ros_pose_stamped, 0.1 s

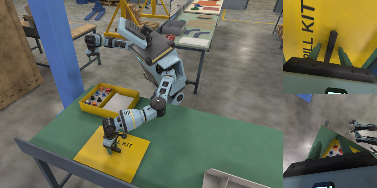R 477 -328 249, -1 0 -100, -99 10 1, 55. L 592 472 27, 0 0 -100, 74 67 0, 57. Base. Camera 734 1222 996, -34 -73 -59, -90 43 -1
right_pose: {position: {x: 0.4771, y: -0.3283, z: 0.2493}, orientation: {x: 0.670, y: -0.742, z: -0.004, w: 0.004}}
right_gripper: {position: 0.0554}
left_pose: {position: {x: 0.5916, y: 0.4724, z: 0.0272}, orientation: {x: 0.407, y: 0.913, z: 0.000, w: 0.001}}
left_gripper: {position: 0.0565}
base: {forward: 0.0000, left: 0.0000, turn_left: 0.000}

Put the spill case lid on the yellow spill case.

right_pose: {position: {x: 0.4771, y: -0.3283, z: 0.2490}, orientation: {x: 0.670, y: -0.742, z: -0.004, w: 0.004}}
left_pose: {position: {x: 0.5916, y: 0.4725, z: 0.0239}, orientation: {x: 0.407, y: 0.913, z: 0.000, w: 0.001}}
base: {forward: 0.0000, left: 0.0001, turn_left: 0.000}
